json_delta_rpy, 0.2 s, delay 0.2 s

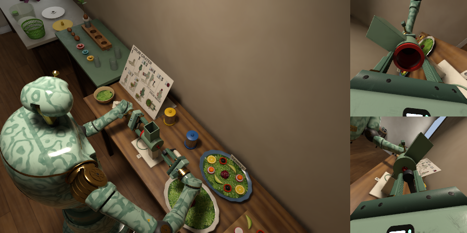R 433 -208 195, 0 100 0, 63 0 78, 27. L 426 -37 181, 1 -100 0, -43 -1 -90, 77. Base. Camera 72 -656 1275, 40 45 -80, 79 -61 5

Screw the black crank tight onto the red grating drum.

{"right": {"position": {"x": -0.8, "y": 3.2, "z": -1.7}, "grip": 0.12}, "left": {"grip": 0.56}}
